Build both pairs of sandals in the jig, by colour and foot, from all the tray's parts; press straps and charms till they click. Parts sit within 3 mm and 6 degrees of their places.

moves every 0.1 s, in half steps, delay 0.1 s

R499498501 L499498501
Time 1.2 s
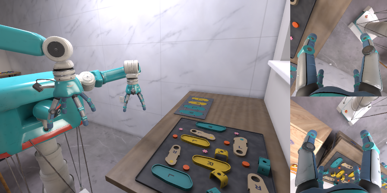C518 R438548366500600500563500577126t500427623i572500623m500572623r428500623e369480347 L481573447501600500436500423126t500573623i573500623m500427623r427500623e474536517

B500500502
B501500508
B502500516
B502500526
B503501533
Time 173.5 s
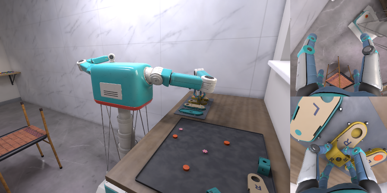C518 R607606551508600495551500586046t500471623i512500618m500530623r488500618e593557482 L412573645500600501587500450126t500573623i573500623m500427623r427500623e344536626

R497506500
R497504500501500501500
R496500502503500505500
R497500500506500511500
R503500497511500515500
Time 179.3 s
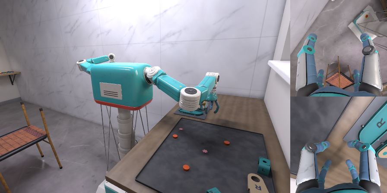C518 R595600471500600501566500575062t500462623i538500623m500538623r462500623e541561421 L412573645500600501587500450126t500573623i573500623m500427623r427500623e344536626

R448500377497508500500
R446498380497508500500e393498483
R442498382500508500500e401518498
R438500383500508500500e403520505
R433500385500508500500e410510508
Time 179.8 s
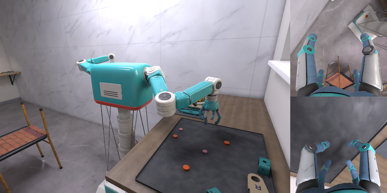C518 R582601438500600501571499570062t500462623i538500623m500538623r462500623e512563416 L412573645500600501587500450126t500573623i573500623m500427623r427500623e344536626

R432498387499508501500e420508512
R428498388497508500500e432514517
R425498391497508500500e437518519
R420498394499510501500e447518520
R417498397500510500500e454510518
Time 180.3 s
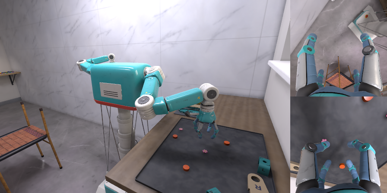C518 R563601407500600500577500564062t500462623i538500623m500538623r462500623e493567420 L412573645500600501587500450126t500573623i573500623m500427623r427500623e344536626

R416500402500508500500e461508517
R413500405499506501500e471508515
R420502416499506501500e479506511
R434508433497506500500e484506510
R450514453497504500500
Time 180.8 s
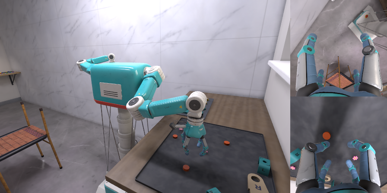C518 R542601382500600501581500558062t500462623i538500623m500538623r462500623e486568423 L412573645500600501587500450126t500573623i573500623m500427623r427500623e344536626

R472512475
R490506491500502500500
R500502497
hold
hold
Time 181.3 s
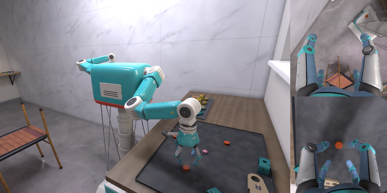C518 R536604377500600500582500557062t500462623i538500623m500538623r462500623e485568424 L412573645500600501587500450126t500573623i573500623m500427623r427500623e344536626

hold
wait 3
R501498501
hold
hold
R500518500t500502500i499500500m500499500r501500500
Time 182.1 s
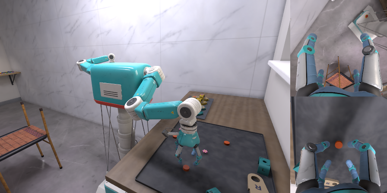C518 R537604377500600500582500557062t500462623i538500623m500538623r462500623e485568424 L412573645500600501587500450126t500573623i573500623m500427623r427500623e344536626

R499538501t500510500i490500500m500490500r510500500
R499550501t500512500i488500500m500488500r512500500
R500548500t500512500i488500500m500488500r512500500
R500534500t500512500i488500500m500488500r512500500
R500518500i488500500m500488500r512500500
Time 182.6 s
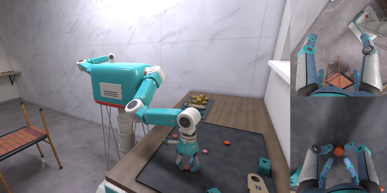C518 R537615377500600500582500557035t500477623i525500623m500525623r474500623e485573426 L412573645500600501587500450126t500573623i573500623m500427623r427500623e344536626

Ri495500500m500495500r505500500
R500500500t500504500i495500500m500495500r506500500
Rt500503498i496500498m500496498r504500498
Rt500504498i494500497m500494497r506500497
Rt500504498m500494497
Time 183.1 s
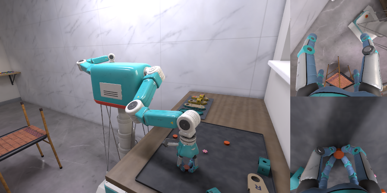C518 R537616377500600500582500557023t500482623i518500623m500519623r482500623e485574426 L412573645500600501587500450126t500573623i573500623m500427623r427500623e344536626

Rr504500498
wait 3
Ri495500498
hold
Rt500504498m500494497r505500498
hold
Ri494500498
R500494500m500493498
R503476503t500505498
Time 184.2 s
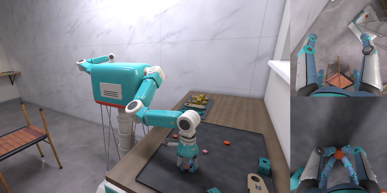C518 R537616377500600500582500557022t500483623i518500622m500518622r482500622e485574426 L412573645500600501587500450126t500573623i573500623m500427623r427500623e344536626

R509452508
R527432521m500493497r506500498e509480487
R545426537i493500497e518486486
R566450558500502500500m500492497
R584476577
